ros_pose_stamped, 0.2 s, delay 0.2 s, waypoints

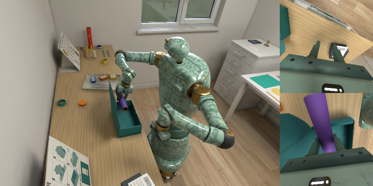R 473 -107 131, 24 -4 -97, -96 11 -25, 43. L 460 359 193, 17 0 -99, -1 100 -1, 40. Base. Camera 815 814 972, -37 -69 -62, -90 42 6
right_pose: {position: {x: 0.4729, y: -0.1070, z: 0.1309}, orientation: {x: -0.659, y: 0.742, z: -0.095, w: 0.079}}
right_gripper: {position: 0.0426}
left_pose: {position: {x: 0.4596, y: 0.3588, z: 0.1931}, orientation: {x: -0.008, y: 0.997, z: -0.002, w: 0.083}}
left_gripper: {position: 0.0402}
base: {forward: 0.0000, left: 0.0000, turn_left: 0.000}

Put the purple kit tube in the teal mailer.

right_pose: {position: {x: 0.4889, y: -0.0376, z: 0.1280}, orientation: {x: -0.651, y: 0.739, z: -0.131, w: 0.114}}
right_gripper: {position: 0.0401}
left_pose: {position: {x: 0.4597, y: 0.3591, z: 0.1936}, orientation: {x: -0.008, y: 0.997, z: -0.004, w: 0.082}}
base: {forward: 0.0005, left: -0.0002, turn_left: 0.001}
